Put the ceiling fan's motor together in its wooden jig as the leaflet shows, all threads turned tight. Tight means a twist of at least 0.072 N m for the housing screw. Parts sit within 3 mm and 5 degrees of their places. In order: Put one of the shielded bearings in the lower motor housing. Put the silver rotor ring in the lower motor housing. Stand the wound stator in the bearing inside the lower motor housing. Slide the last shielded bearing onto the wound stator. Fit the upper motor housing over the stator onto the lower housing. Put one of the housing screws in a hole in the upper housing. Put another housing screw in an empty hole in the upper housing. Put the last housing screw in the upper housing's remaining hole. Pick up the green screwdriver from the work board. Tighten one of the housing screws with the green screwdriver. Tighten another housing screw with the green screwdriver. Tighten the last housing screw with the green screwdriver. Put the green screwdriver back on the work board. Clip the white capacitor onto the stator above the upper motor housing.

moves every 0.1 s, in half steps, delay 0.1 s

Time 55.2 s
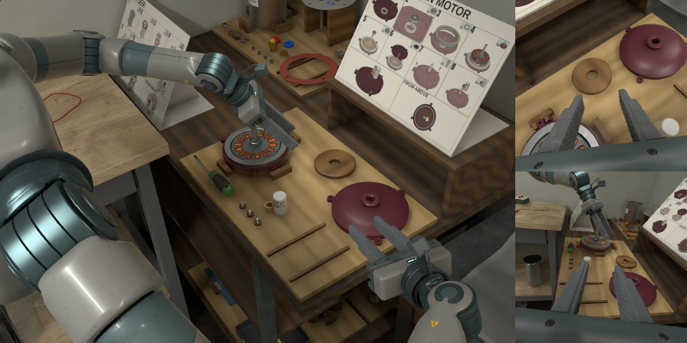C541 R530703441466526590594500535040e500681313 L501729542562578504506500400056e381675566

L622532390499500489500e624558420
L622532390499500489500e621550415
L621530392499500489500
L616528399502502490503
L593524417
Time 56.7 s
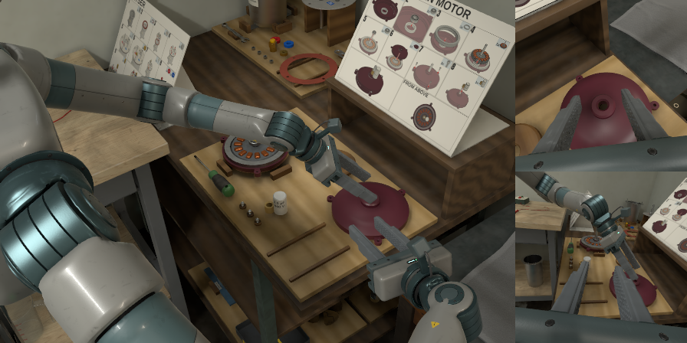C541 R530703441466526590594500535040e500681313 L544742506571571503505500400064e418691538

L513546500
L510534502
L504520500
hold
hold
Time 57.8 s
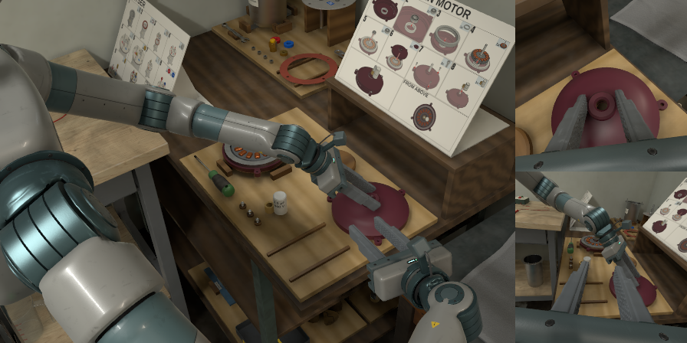C541 R530703441466526590594500535040e500681313 L547751506571571504505500400045e420694534

L498490501500500500490
L497480499500500500490e506486508
L493458503
L486434509
L469420524
L449418542
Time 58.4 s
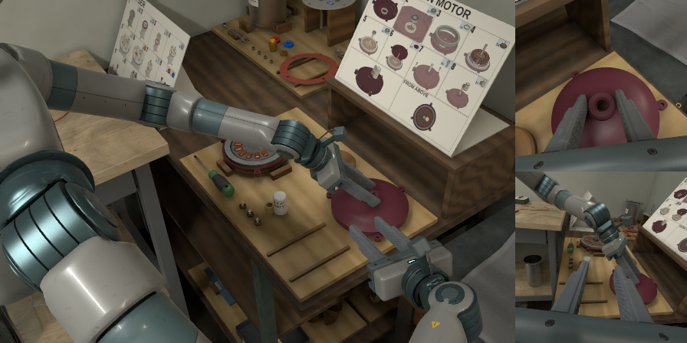C541 R530703441466526590594500535040e500681313 L546746507570571504505500400045e420692536

L428424562
L410432577
L401436586e408462585
L398436587e402456583
L396438588e398452578
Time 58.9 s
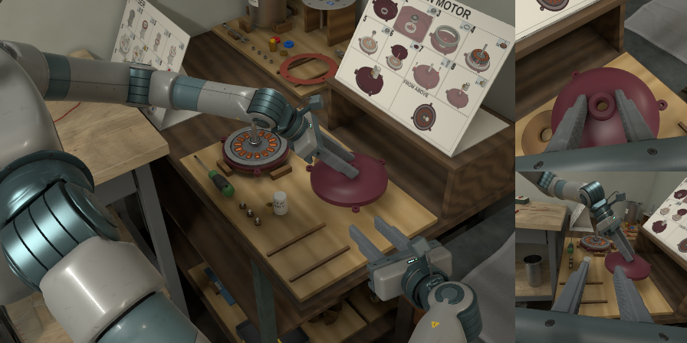C541 R530703441466526590594500535040e500681313 L535733516570571504505500400045e408686550

L396438588e395448573
L396438588e393444568
L397438590e390442562
L395444591e387440555
L393454592e381440549
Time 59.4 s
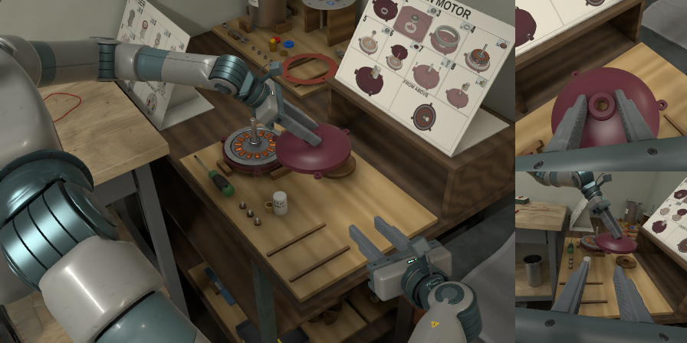C541 R530703441466526590594500535040e500681313 L513721536570571503505500400045e387675565

L392466593e377440540
L390478593e375442532
L389488592e377446522
L392498590e383448515
L407508578e402456508
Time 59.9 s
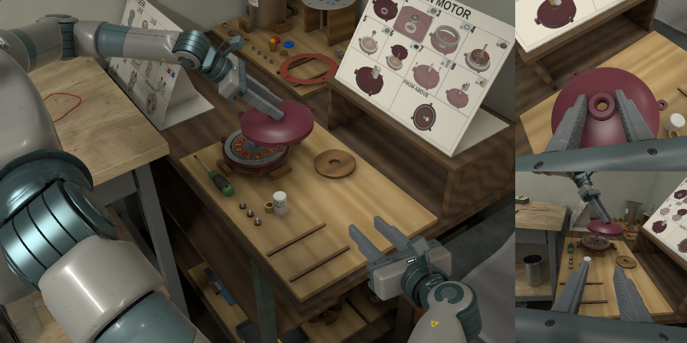C541 R530703441466526590594500535040e500681313 L492715554570571503505500400045e362664573

L427526560e430468503
L452536539
L474538519
L488530508
hold
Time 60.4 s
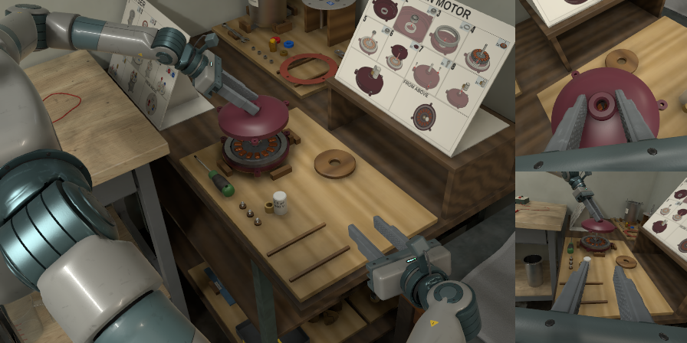C541 R530703441466526590594500535040e500681313 L479720566571571503505500400045e348658573

hold
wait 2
L497496499
hold
L497498499
L499500498
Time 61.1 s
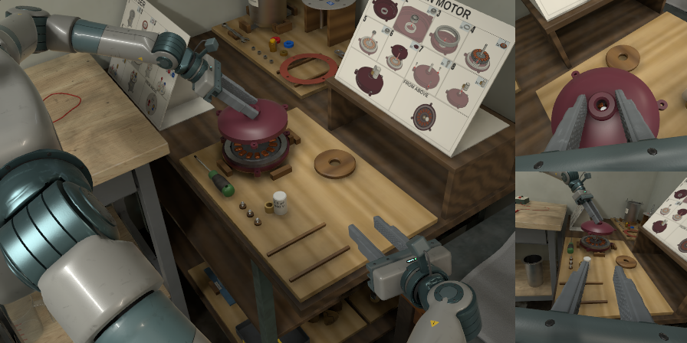C541 R530703441466526590594500535040e500681313 L478723566570571503505500400045e347659573

L498508496
L498514496
L498524496
L498534496
L498544496
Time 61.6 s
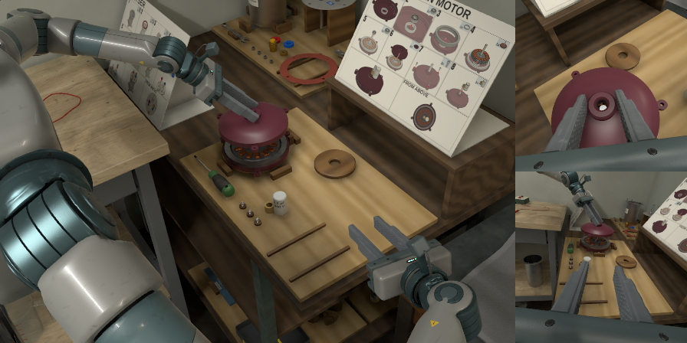C541 R530703441466526590594500535040e500681313 L478726566570571503505500400045e348660573

L497552499
L497558499
L497558499
L496554497
L495544498
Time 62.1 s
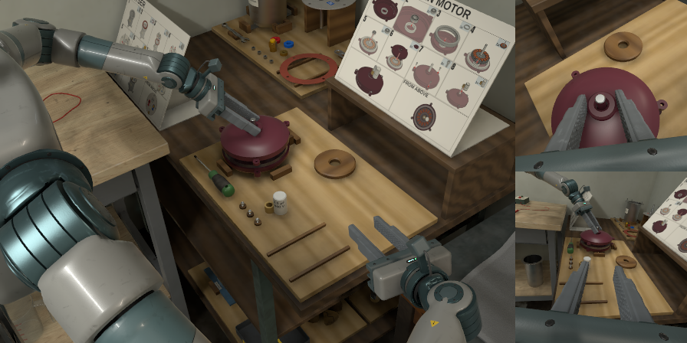C541 R530703441466526590594500535040e500681313 L479736566570571503505500400045e349666571

L495534498
L496520497
L497510499
hold
hold
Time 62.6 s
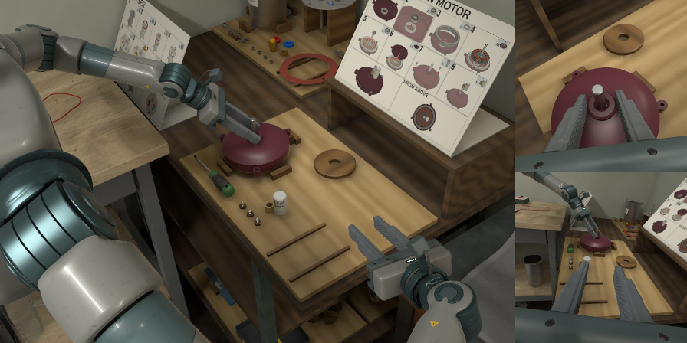C541 R530703441466526590594500535040e500681313 L478743566571571503505500400045e350669569

hold
L497504499500500500519
hold
L497502499
L496498497
L490488498
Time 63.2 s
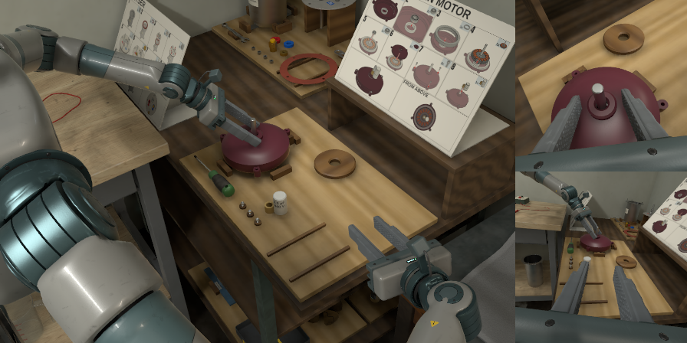C541 R530703441466526590594500535040e500681313 L478743566571570503505500400064e350670569

L482472495e488476508
L471444490499504503500
L462424476500512509492
L464420453502526519500
L470434424503540530490
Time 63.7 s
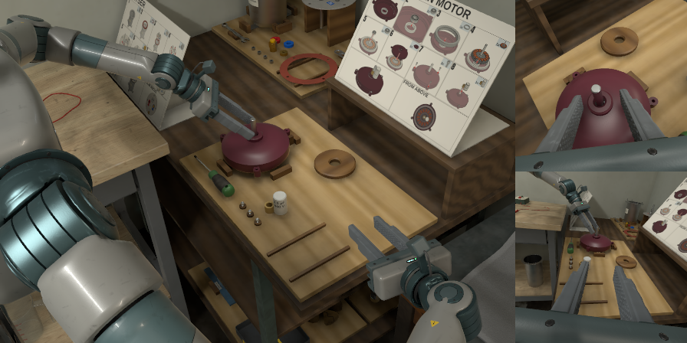C541 R530703441466526590594500535040e500681313 L474735564569572501502500400056e346664571

L479468397506556539500
L483506382509566547493
L487538373514572551500
L487556373518574551492
L486566375524574550500
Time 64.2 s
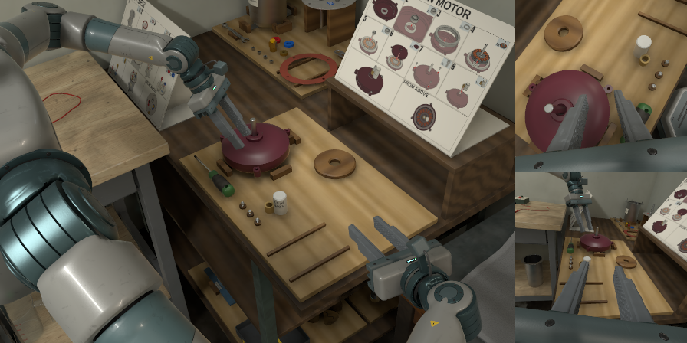C541 R530703441466526590594500535040e500681313 L470733544543589484463502407034e357658574

L484568381529574546494e664528476
L485566387533570542500
L489560399535566536497
L492548419529554528500
L495534440523540520500
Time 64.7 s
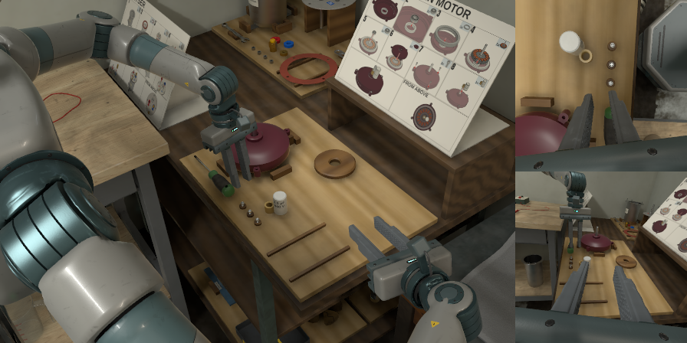C541 R530703441466526590594500535040e500681313 L468747521508599492423501436025e388664570

L497520466514524511500
hold
hold
hold
L497498499
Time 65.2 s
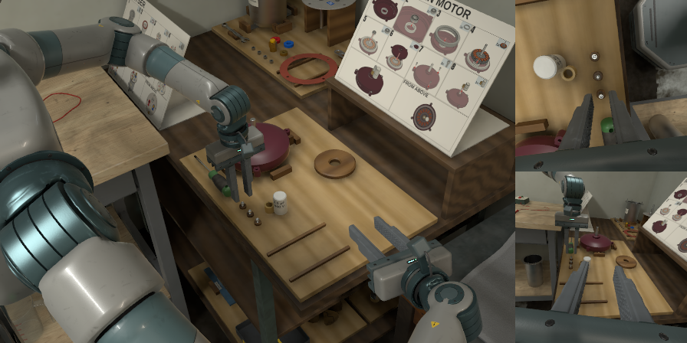C541 R530703441466526590594500535040e500681313 L468750515500600500415500447025e400666565

hold
L497500499
L498508501
L498516501
L498528501
L498536501
L498534501
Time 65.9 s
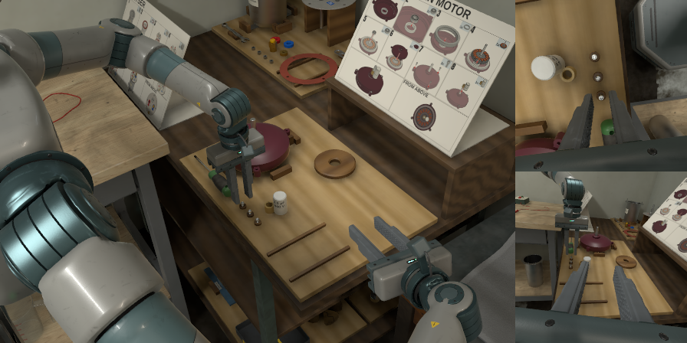C541 R530703441466526590594500535040e500681313 L468753515500600500415500447025e400668564

L497526499500500500475
hold
L497508499
hold
L498504501
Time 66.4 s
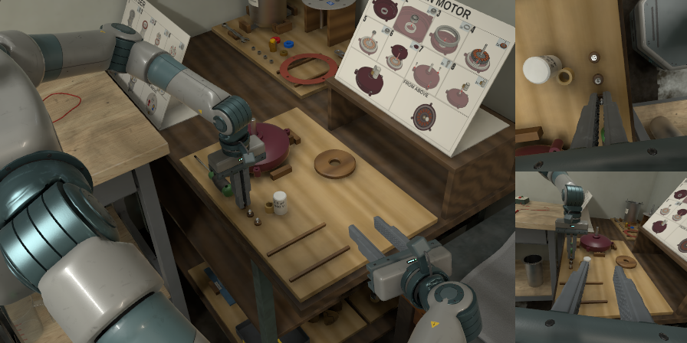C541 R530703441466526590594500535040e500681313 L468757515500600500415500447008e400670563

L498496501
L496486502
L496476502500502500500
L498464505500504500500
L506454522500514500500
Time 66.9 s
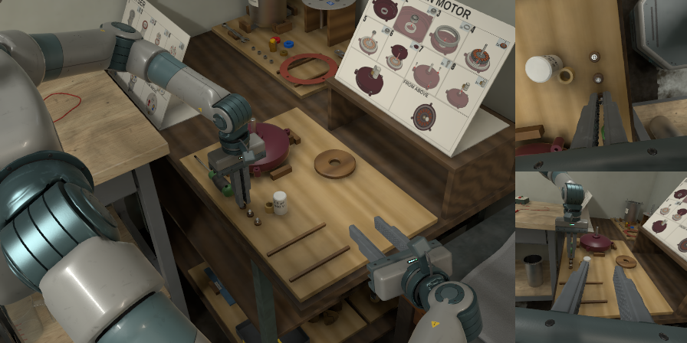C541 R530703441466526590594500535040e500681313 L468755515500600500415500448008e400669564

L516446546500528500500
L527446578500548500500
L536454602500564500500
L539470608500566500500
L535486599500560500500
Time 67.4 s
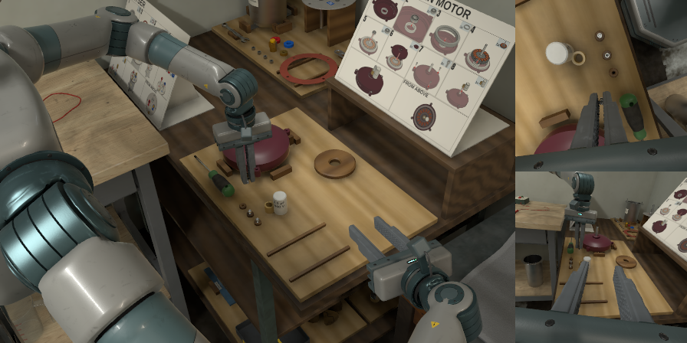C541 R530703441466526590594500535040e500681313 L473746528500600499404499473008e400661567

L522500569502544499500
L511510541502526499500
L505510520501514497500
hold
L499502503500502500500
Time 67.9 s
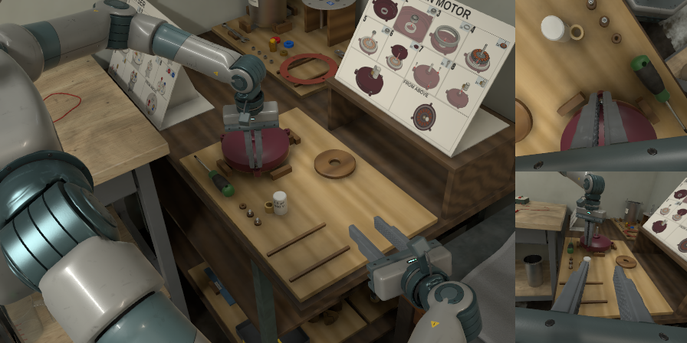C541 R530703441466526590594500535040e500681313 L477746539500600500400500497008e400657568

hold
hold
hold
L497502499
L498506501
L498512501
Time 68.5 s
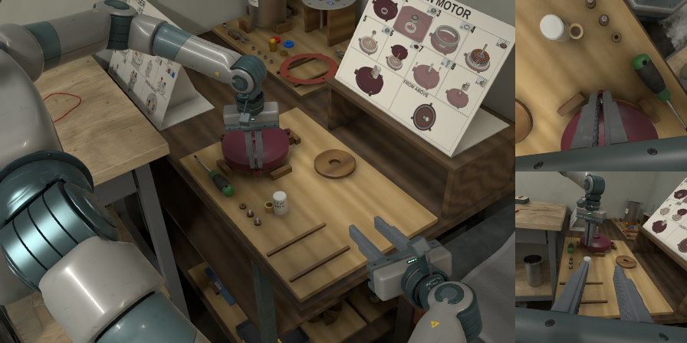C541 R530703441466526590594500535040e500681313 L477747539500600500400500497008e400658568

L498518501
L497518499
L497516499
hold
hold
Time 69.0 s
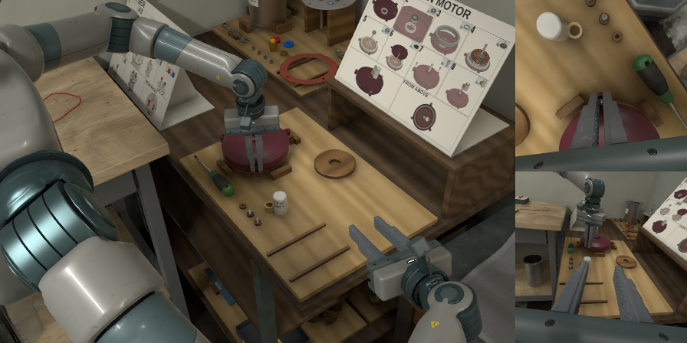C541 R530703441466526590594500535040e500681313 L477750539499600500400499497008e400659568

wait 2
L498504501
L498502501
L497500499
L497498499499500498514
L497496499
hold
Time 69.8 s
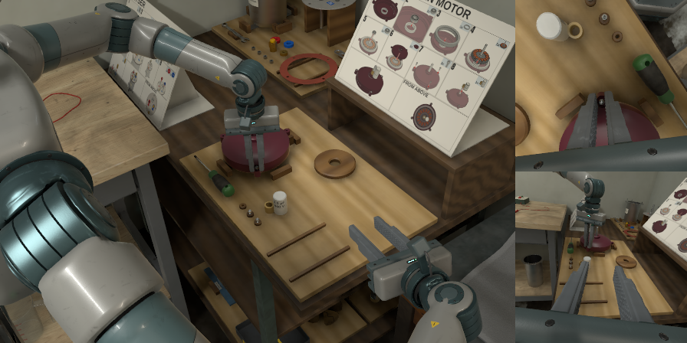C541 R530703441466526590594500535040e500681313 L477750539500600500400500497022e400659568

L497494499
L497494499
L497484499500498500500
L497474495500494500500
L493466477500476500500
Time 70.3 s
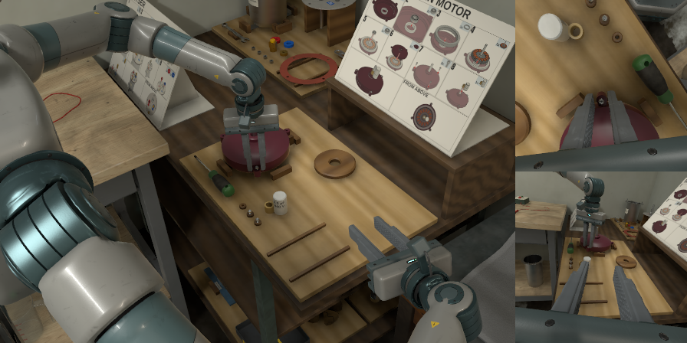C541 R530703441466526590594500535040e500681313 L477748539500600500400500497022e400659568

L488468452500454500503
L481486420500422500500e503554479
L477506393500396500500e498612454
L473524380501382502500e498632441
L473528384500380500500
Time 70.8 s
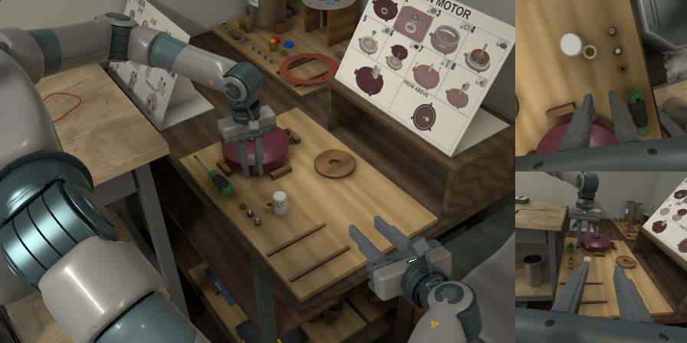C541 R530703441466526590594500535040e500681313 L474745526500600500411500454025e399664566

L478524404500398500500
L482518426500424500500
L490512456500454500500
L493506477500476500500
hold
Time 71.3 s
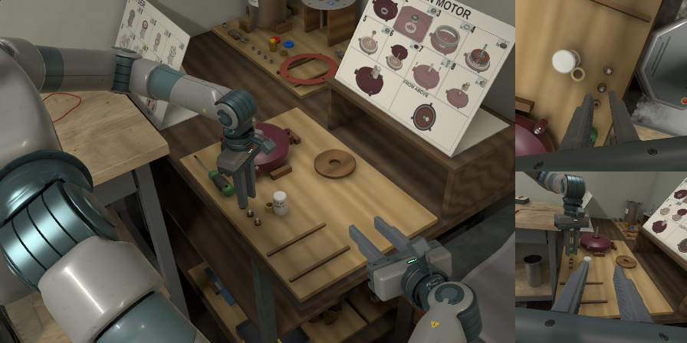C541 R530703441466526590594500535040e500681313 L471750510500600500450500413025e400681557

hold
hold
hold
L496508502
L496518502
L496532502
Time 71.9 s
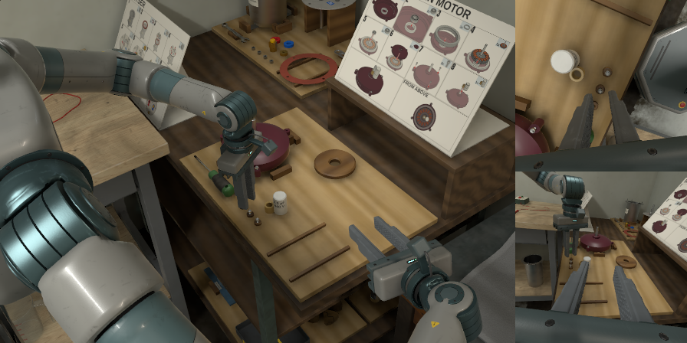C541 R530703441466526590594500535040e500681313 L471750509500600500453500412025e400682556

L498540501
L498538501
L499528503500502500475
L498516501
hold
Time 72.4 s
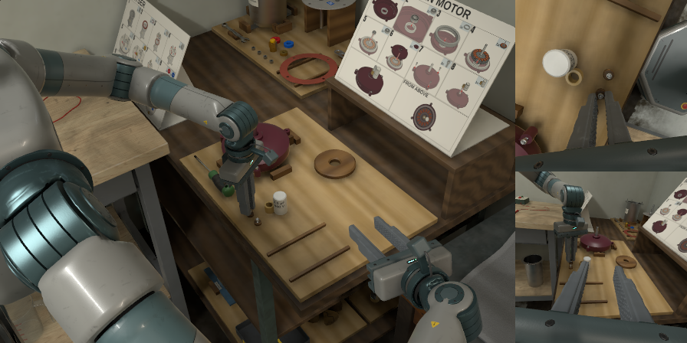C541 R530703441466526590594500535040e500681313 L471757509500600500452500412008e399685555

hold
hold
L496496500
L496486502
L496474502
L495462509
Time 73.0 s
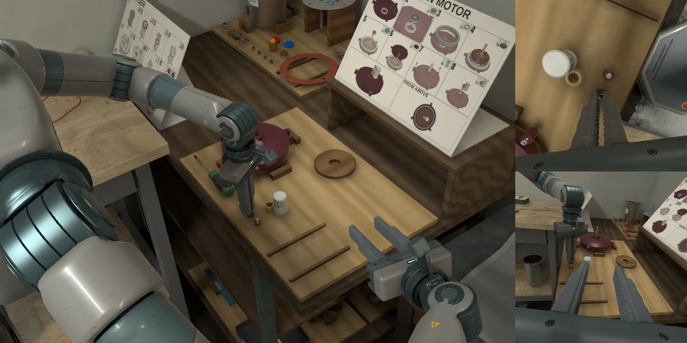C541 R530703441466526590594500535040e500681313 L471757509500600500452500412007e399685555

L489452532
L481448562
L471450601
L463458629
L458462647
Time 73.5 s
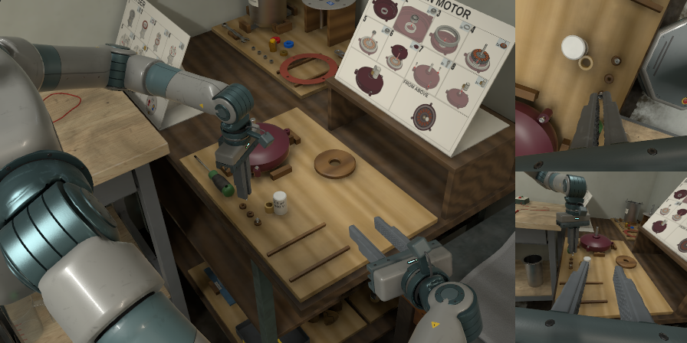C541 R530703441466526590594500535040e500681313 L469748517500600500452500412007e395679560

L456466657
L455468660
L456472661
L456480661
L457490659
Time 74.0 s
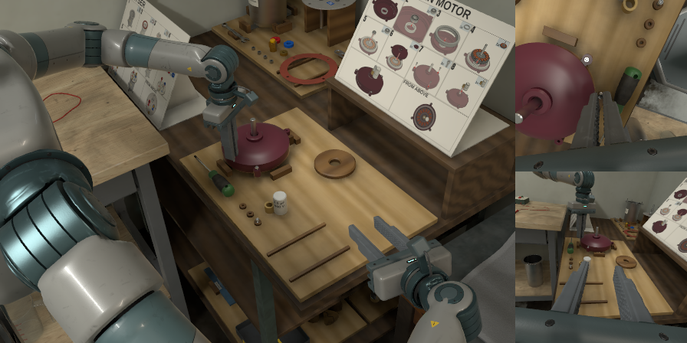C541 R530703441466526590594500535040e500681313 L462742545499600499452499412007e379668570

L459508644
L463524625
L474530588
L482530555
L491520527
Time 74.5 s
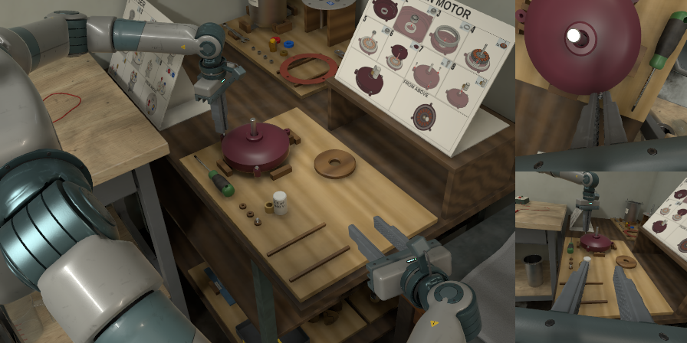C541 R530703441466526590594500535040e500681313 L453744575499600499452499412007e370663573

L495510509502500499500
hold
hold
hold
hold
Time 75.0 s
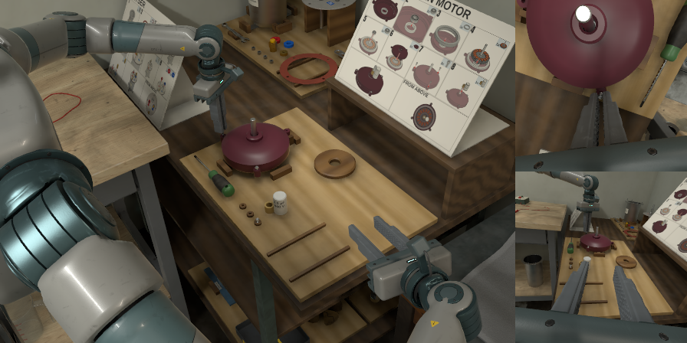C541 R530703441466526590594500535040e500681313 L453747579500600500452500412007e369664573

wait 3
L498502496
L498506496
L498514496500498500500
L499518498
L497518499
L497514499
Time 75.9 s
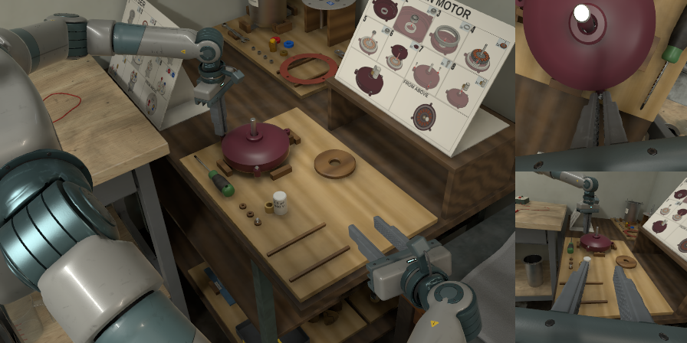C541 R530703441466526590594500535040e500681313 L453749578500600500453500412007e369665572

L497508499501500497500
hold
hold
hold
L497504499
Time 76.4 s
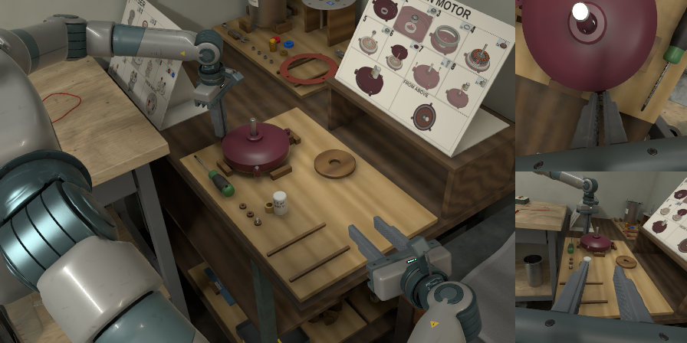C541 R530703441466526590594500535040e500681313 L453750578501600500453501412007e369665572

L499502498
L499500498
L499498498500500500515
hold
L499494498
hold
L497492499
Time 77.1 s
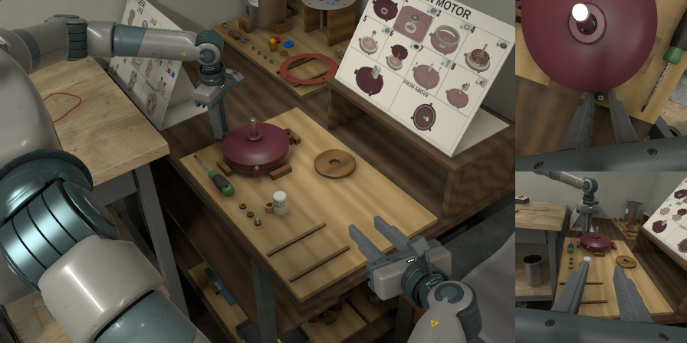C541 R530703441466526590594500535040e500681313 L453750578500600500453500412022e369665572

L499484498
L499474494
L506462475500496500500
L514456451500490500500
L526464416500484500500
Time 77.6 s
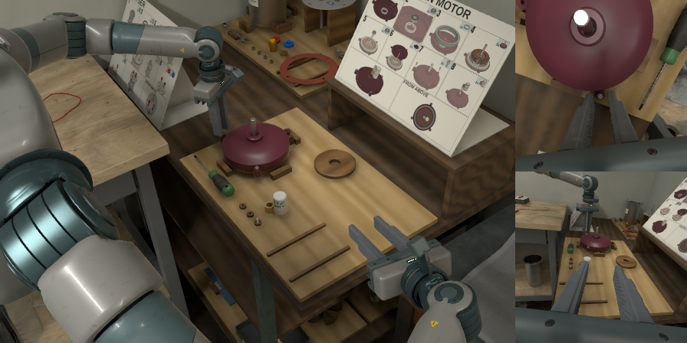C541 R530703441466526590594500535040e500681313 L453747578501600500453501412022e369664572

L534478388500478500500
L541492369500476500500
L542502362498474501500
L545508358498472501500
L544514357498472501500
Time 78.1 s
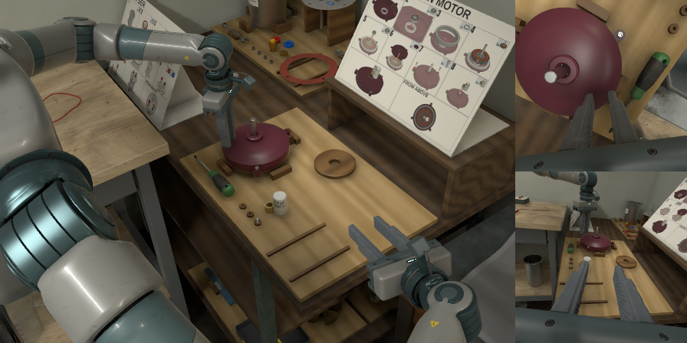C541 R530703441466526590594500535040e500681313 L460742556501600501466501406022e376667570

L544516357500472500500
L543518355500472500503
L544520357500472500500
L544520357500472500500
L542520362499474498500
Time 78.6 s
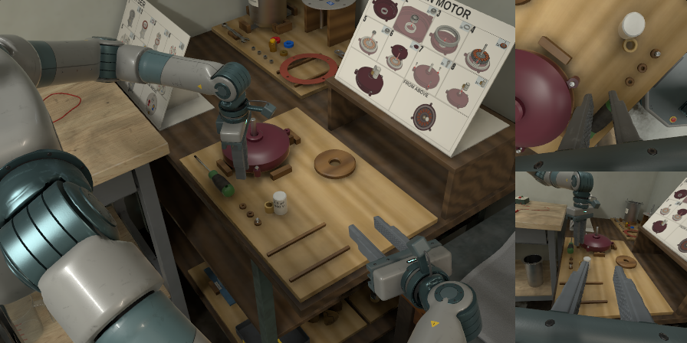C541 R530703441466526590594500535040e500681313 L469746528500600501485501401025e392678562

L539518370499474498500
L533514393499480498500
L522510421500484500500
L511506455
hold
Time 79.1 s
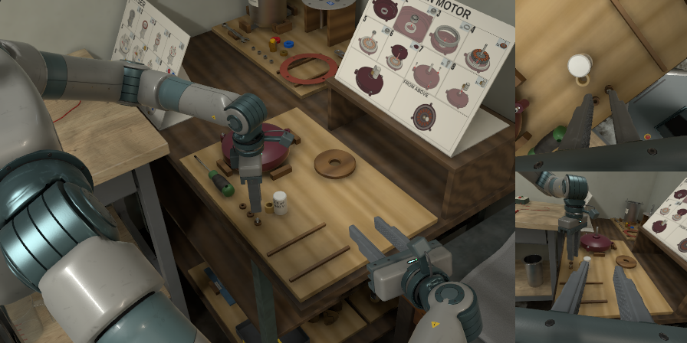C541 R530703441466526590594500535040e500681313 L477749505500600501500501400025e406687550

hold
hold
hold
hold
hold
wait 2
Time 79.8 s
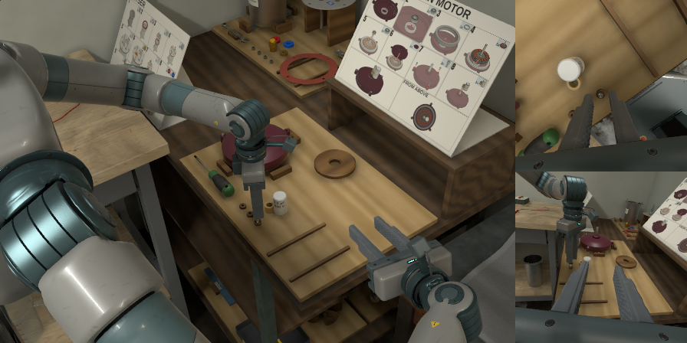C541 R530703441466526590594500535040e500681313 L478750501500600501503501400025e408688548

L496498502
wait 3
L496508502
L497518504
L497532504
L497540504497500499500
L498538501
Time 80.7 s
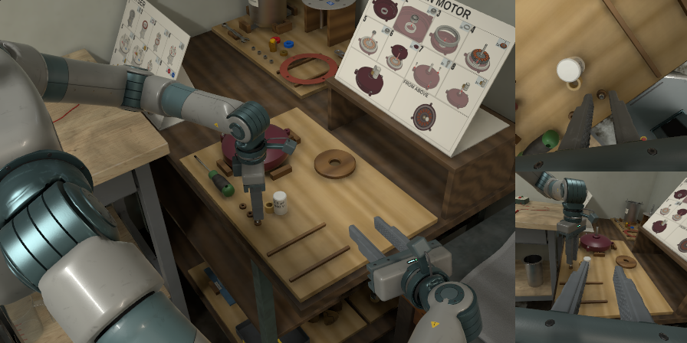C541 R530703441466526590594500535040e500681313 L478752501500600501503501400025e407689548

L497528499499500498475
L497516499
hold
L498504501500500500500
L498502501
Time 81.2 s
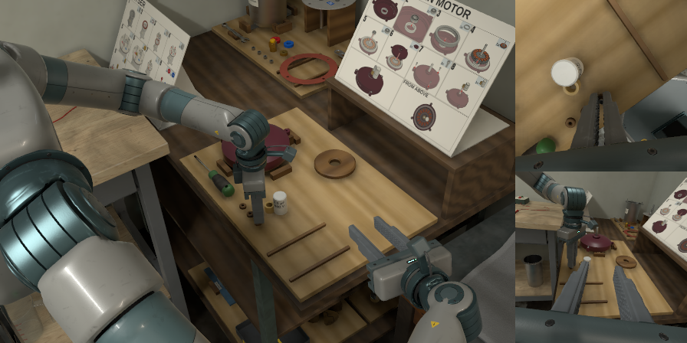C541 R530703441466526590594500535040e500681313 L478757501501600500503500400007e406691547

L498494501
L498484501
L499472503
L499460507
L504448527500496500500
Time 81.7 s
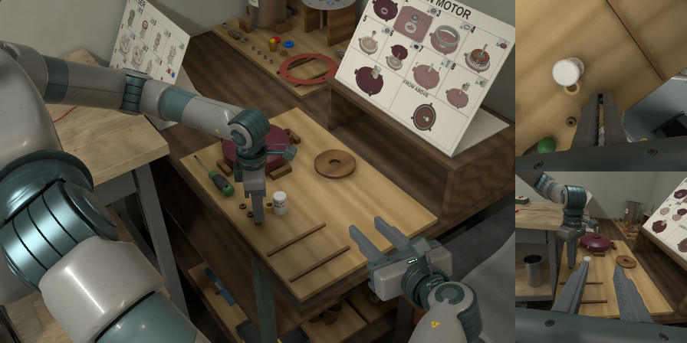C541 R530703441466526590594500535040e500681313 L478756502500600500503500400007e406690547

L510438553500490500500
L520438588500482500500
L529446619500478500500
L535462641500474500500
L538472653500472500500
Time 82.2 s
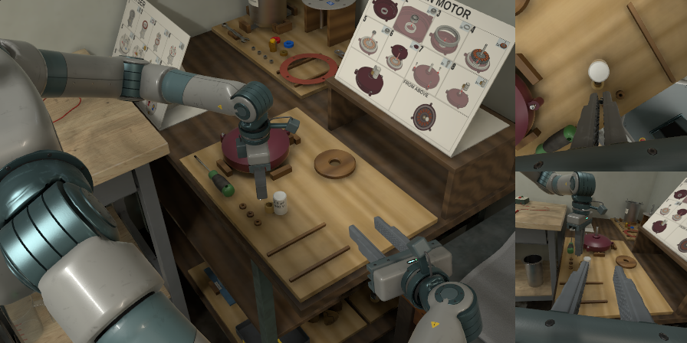C541 R530703441466526590594500535040e500681313 L481745513500600500511500401007e406683553

L538480657500470500500
L539482659502470499500
L539486659502468499500
L539488659501468497500
L539494659501470497500
